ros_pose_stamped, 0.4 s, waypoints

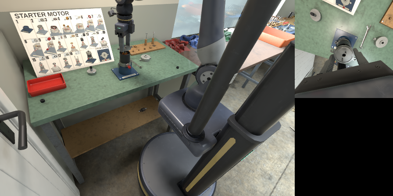R 447 212 1009, -1 0 -100, 64 -76 -1, 62. Base. Camera -227 519 1353, 59 -43 -69, -51 -85 9
pose: {position: {x: 0.4469, y: 0.2119, z: 1.0087}, orientation: {x: -0.939, y: -0.343, z: 0.002, w: 0.003}}
gripper: {position: 0.0617}
base: {forward: 0.0000, left: 0.0000, turn_left: 0.000}

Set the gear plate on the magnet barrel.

pose: {position: {x: 0.4469, y: 0.2138, z: 1.0050}, orientation: {x: -0.939, y: -0.343, z: 0.000, w: -0.001}}
gripper: {position: 0.0559}
